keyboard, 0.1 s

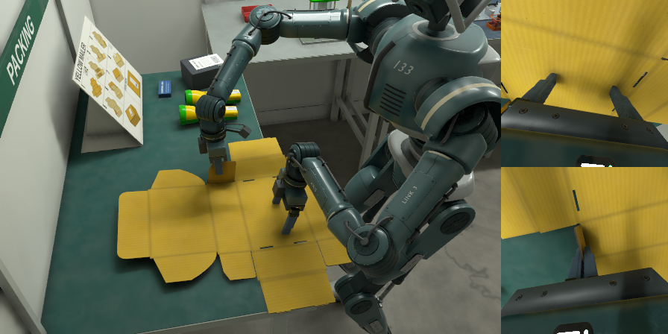R -95 878 952, 5 100 -1, 18 -1 -98, 2. L 77 920 818, -23 97 -4, 18 0 -98, 99. Base. Camera 1737, 0 67 74, 100 1 0

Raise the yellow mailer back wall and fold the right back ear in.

R> d5 r2 w2 k1 j4 x2
